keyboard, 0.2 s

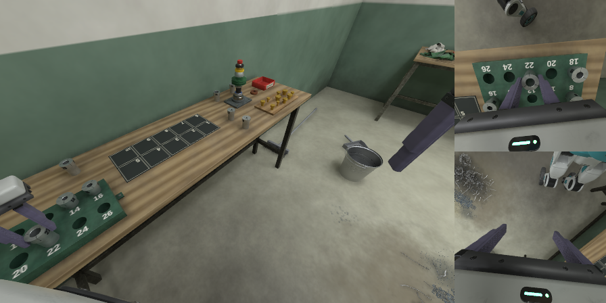R 361 213 179, 0 100 0, -98 0 21, 128. L -491 455 164, 0 100 0, -65 0 -76, 43. Base. Camera 539, 0 70 72, 100 0 0

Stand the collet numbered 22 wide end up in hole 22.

L> f13 x10
